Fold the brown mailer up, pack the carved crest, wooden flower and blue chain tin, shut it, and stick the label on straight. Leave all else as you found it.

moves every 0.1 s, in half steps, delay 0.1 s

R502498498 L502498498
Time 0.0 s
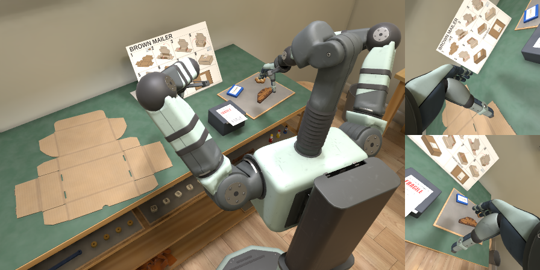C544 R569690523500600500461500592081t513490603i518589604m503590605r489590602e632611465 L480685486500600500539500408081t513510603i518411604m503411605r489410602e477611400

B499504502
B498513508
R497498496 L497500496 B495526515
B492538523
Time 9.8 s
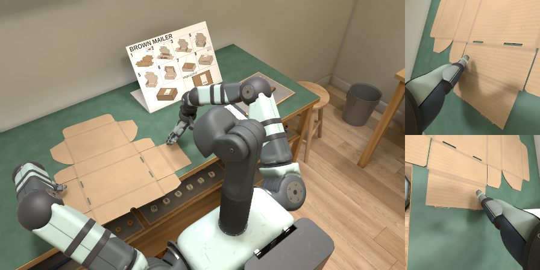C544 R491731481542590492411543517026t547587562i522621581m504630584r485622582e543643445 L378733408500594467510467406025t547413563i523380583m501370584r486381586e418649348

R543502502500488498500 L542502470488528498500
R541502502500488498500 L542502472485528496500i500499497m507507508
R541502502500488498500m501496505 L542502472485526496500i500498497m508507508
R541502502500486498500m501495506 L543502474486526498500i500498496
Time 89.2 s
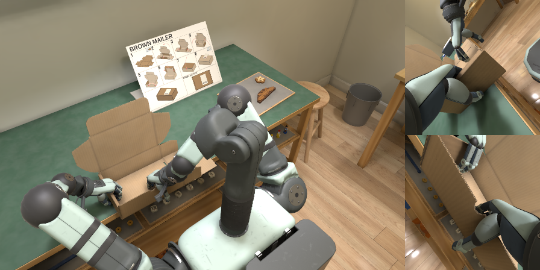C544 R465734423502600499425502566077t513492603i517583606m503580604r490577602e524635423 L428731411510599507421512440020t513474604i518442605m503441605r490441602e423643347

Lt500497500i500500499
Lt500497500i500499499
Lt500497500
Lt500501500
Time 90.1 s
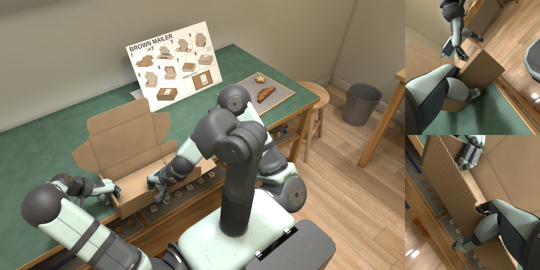C544 R465734423502600499425502566077t513492603i517583606m503580604r490577602e524635423 L427732411510599506421512440005t513465603i517449604m504447604r490445601e422643347

Lm500505498r500503500
hold
hold
L500500502500500500500r500503499
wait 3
L500500502
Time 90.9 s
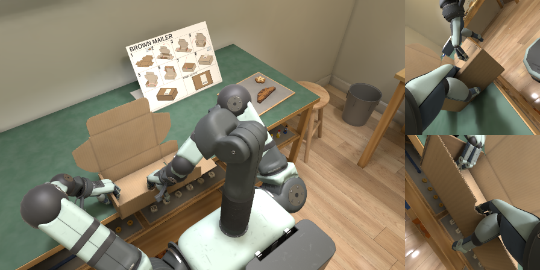C544 R465734423502600499425502566077t513492603i517583606m503580604r490577602e524635423 L427732411510599507421512440004t513464603i518449604m504447604r489446602e422643347

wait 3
Lt503477487m500506498r501504499
Lt501488495i499506498m500503499r500502499
Lt500501500i500500501m500500499r499500500
L503500504i500499500m500499500r500499500
L505498503502500498500
L505498503i500501499
L503500504502500498500t500497499m500501500
L502504502t500496499r500501500
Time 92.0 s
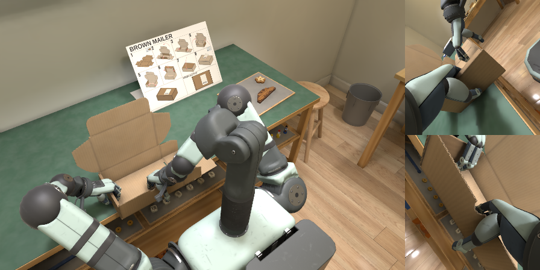C544 R465734423502600499425502566077t513492603i517583606m503580604r490577602e524635423 L427731411511599507421513440010t513468604i518447605m504446604r489445602e422644347

L502512502t500502501i500498501m500499501
L502518502t500501500m500498501r500504500
L500520502t500496499i500501500m500499501
L500520502t501492497i500504499m500501500r500501500
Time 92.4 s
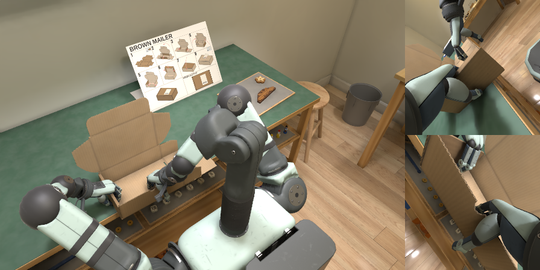C544 R465734423502600499425502566077t513492603i517583606m503580604r490577602e524635423 L428733411511599508421514440013t513470604i518445605m504445605r489446602e421645347

L500524500r500501500
L500526500t500493498
Li500501500
hold
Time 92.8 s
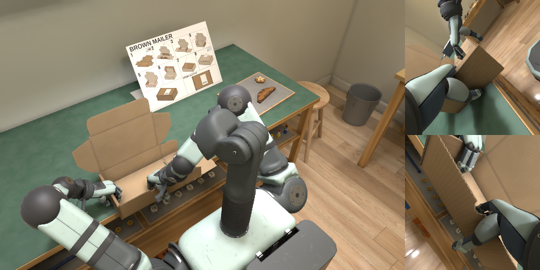C544 R465734422502600499425502566077t513492603i517583606m503580604r490577602e524635423 L428734412511599509421514441011t513470604i518448605m504446605r489447602e421645348

Lr500501500
Lt500494499i499500500
L498528498
L498534498t500495499i500499500
L498536498t500496499m500499500
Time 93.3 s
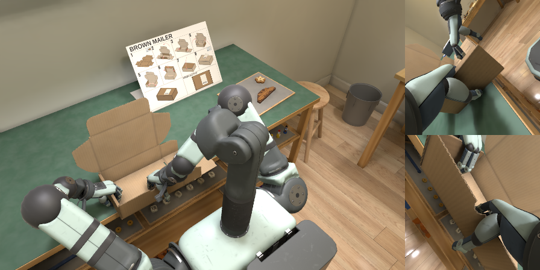C544 R465734422502600499425502566077t513492603i517583606m503580604r490577602e524635423 L428734412510599509421514441012t513471605i517448605m504446605r489448602e421645348

Lt500497499i500498500
hold
Lt500495499i499500500r500501500
Lt500491498i500503500m500501500
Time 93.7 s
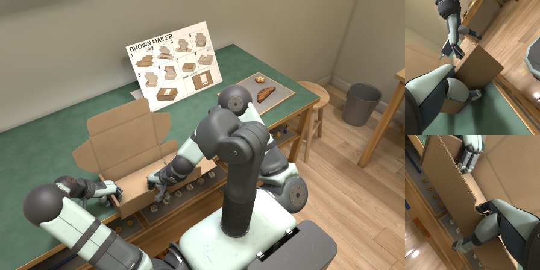C544 R465734422502600499425502567077t513492603i517583606m503580604r490577602e524635423 L428734412509599508420512441013t513471604i517447605m504445605r489448602e422645349

L497528496t500493498i500502499
L497518496t500499499i501499500m499500500r500498500
L497508496t500505500i500496500m500498500r500496500
L498496498t500507500i500495501r500495500
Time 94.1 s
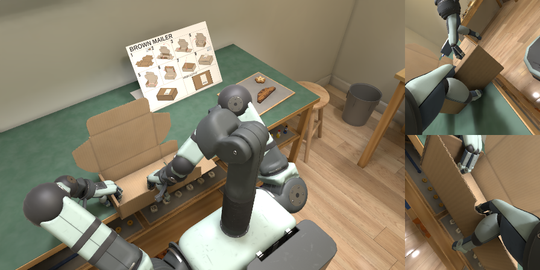C544 R465734423502600499425502566077t513492603i517583606m503580604r490577602e524635423 L428734412509599508420512441013t513472604i517448604m503446605r489447602e422645349

L496488499t500507501
L496480499t500504501
L500482500
hold
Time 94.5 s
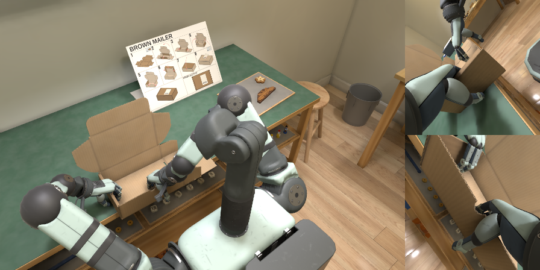C544 R465734423502600499425502566077t513492603i517583606m503580604r490577602e524635423 L428731411511599508421513440023t513479605i517443605m504443605r489442603e422644347

L500498500r500500499
Lm500501500
Lt500498499m499500500r500501499
Lt500494499i500504500r501500500
Lt500494500i500505500m499500500
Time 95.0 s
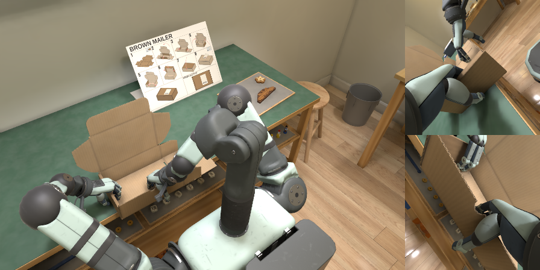C544 R465734423502600499425502566077t513492603i517583606m503580604r490577602e524635423 L428731411511599508421514440023t513478605i517443605m503442605r489442602e422643346

Lt500496500i501500500m501500500
Lt500497500i500499500m501500500
Lt500496500r499500500
Lt500496500
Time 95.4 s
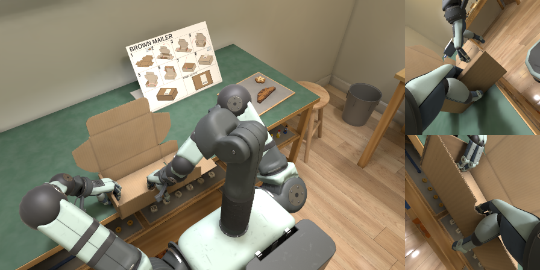C544 R465734423502600499425502566077t513492603i517583606m503580604r490577602e524635423 L428731411511599508421514440018t513473604i518443606m503442605r490442602e422643346

Lt500496500
Lt500496500
Lt500497499i500504499m500501500
Lt501491497i500507498m500503499r500501500
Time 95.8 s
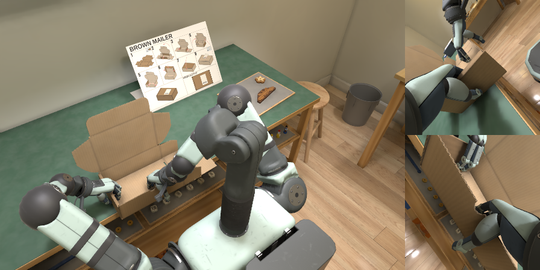C544 R465734423502600499425502566077t513492603i517583606m503580604r490577602e524635423 L428731411511599508421514440015t513470605i517443606m504442605r489442602e422643346

Lt501486494i500511497m500505498r501502499
Lt502485493m500505498
Lt502485494r500502500
Lr500501500
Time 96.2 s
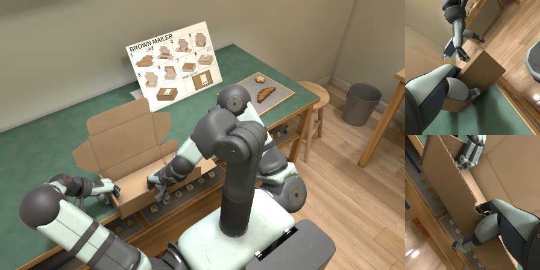C544 R465734423502600499425502566077t513492603i517583606m503580604r490577602e524635423 L427731411511599508421513440006t513466603i518448604m504446604r490443601e422644346

Lt501488495
Lr500501500
Lt501487495m500502500
L505502503
L505508505r500501500
L505514505
L505520503502502498500r500501500
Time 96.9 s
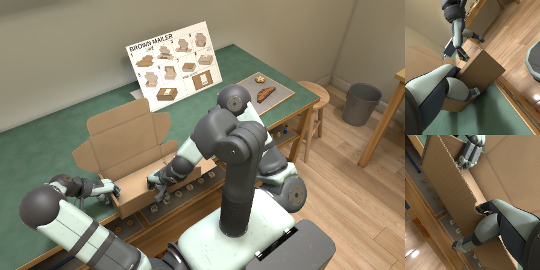C544 R465734423502600499425502566077t513492603i517583606m503580604r490577602e524635423 L427731411511599508421514440005t513466603i518449604m504447604r490445602e422644346

L505524503
L505524505500500498500t502488495r500501500
L505524505m500502499
L505526503t502487495i500506499m500501500
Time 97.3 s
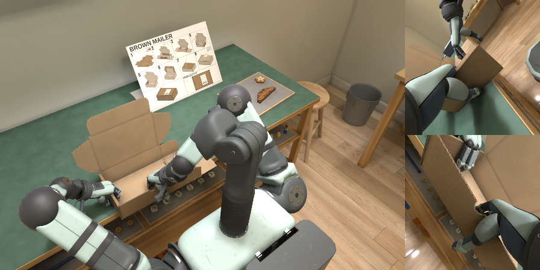C544 R465734423502600499425502567077t513492603i517583606m503580604r490577602e524635423 L427734411512599509421515441005t513466603i518449604m504447604r490446602e421646347

L505528503i500506498r500501500
L505528503498500498500
Li499506498
Lr500501500
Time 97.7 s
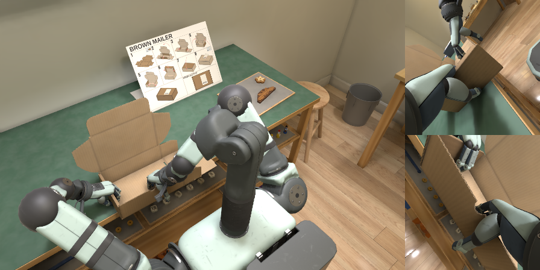C544 R465734422502600499425502567077t513492603i517583606m503580604r490577602e524635423 L427734411512599510421516441005t513466603i518449604m504448604r490447602e420646347

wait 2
L502528500r500501500
R508504497t500498500i501501500m501499501r500502500 L500528500
R509476493t497493498i501510496m500509499r500512498
R511442492t500488495i500513494m500512497r500520494
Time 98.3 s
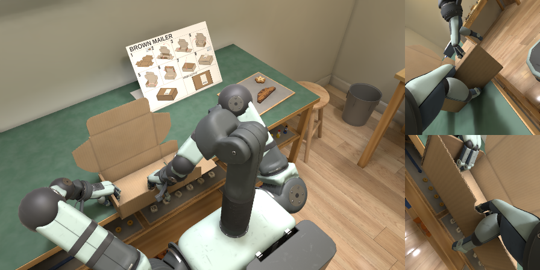C544 R466734422504600498425504566079t513491603i518584606m503581605r490578602e525634423 L427734411513599510420516442005t513466603i517449604m504448604r490447602e420646347

R512416496t499488494i500514493m500519494r500518495 Lr500502500
R519420507500494502500i500512493m500514495r500514495
R529432520503486510500t501496498i500509495
R540452537507476517500i500508495 Lr500502499
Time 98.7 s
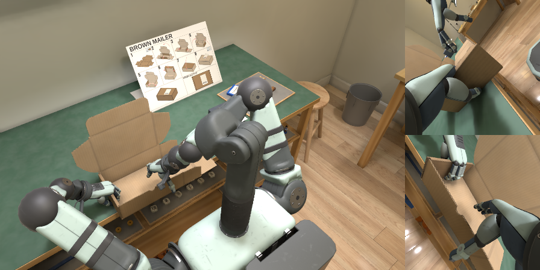C544 R469718422503600497423504564081t512478597i517596601m503599599r490599597e536627421 L427734411512599511420516442005t513466603i517449604m504447604r490447602e420646347

R548474552512468525500t501500500i500506496
R551488559514464528500e627544583
R551492563514462528500
R550492566514462528500
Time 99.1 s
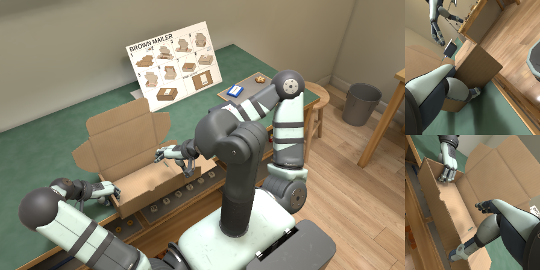C544 R479712432485599504411485544081t513478597i517599599m503601598r490601596e560630434 L427734411512599510420516442005t513466603i517449604m504447604r489448602e420646347

R548492566514462528500
R535496549511470523500
R516498526508486511500
hold
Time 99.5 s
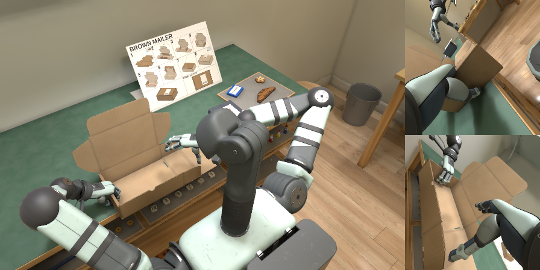C544 R487711444466594507408466520081t513478597i517600599m503601598r490601596e591653447 L427734411512599510420516441005t513466603i517449604m504448604r489448602e420646347

hold
hold
hold
hold
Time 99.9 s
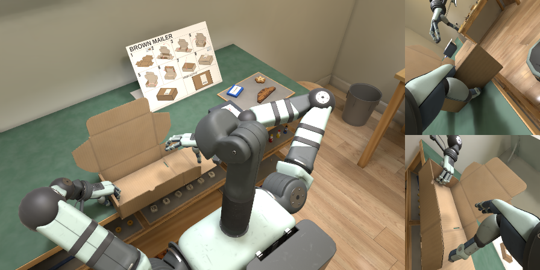C544 R487711444467594508408466520081t513478597i517600599m503601598r490601596e592654447 L427734411512599510420516442005t513466603i517449604m504448604r489448602e420646347

R498502502
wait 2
Ri500502498
Rt506503502i501503497m500501500
Rt531523505i502509494m500504500r499502499
Rt550549496i503516488m500513497r498508496
Rt549573480i504516487m500523490r497514492
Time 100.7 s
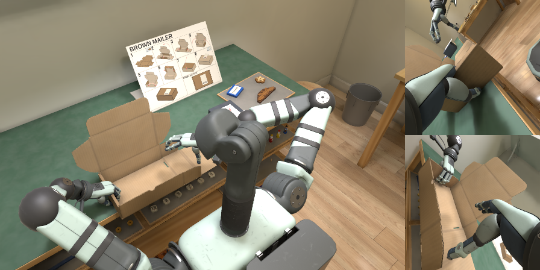C544 R487711444467594508408466520081t521482599i518600599m503602598r490601596e592654447 L427734411512599510420516442005t513466603i517449604m504448604r489448602e420646347

Rt519582465i504514487m500522488r497515491
Rt489569465r497511492
Rt480541479i501506493r498506494
Rt483518491m501503498r499504496
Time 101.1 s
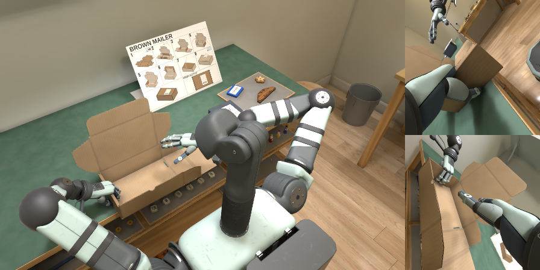C544 R487711444467594508408466520040t567568571i522616587m503626588r486618586e592654447 L427734411512599510420516442005t513466603i517449604m504448604r489448602e420646347

R500502502t489505500r500503497
R521508531499492496500t493503500
R551520577498480488500t496502500
R572526611498472484500t498501500
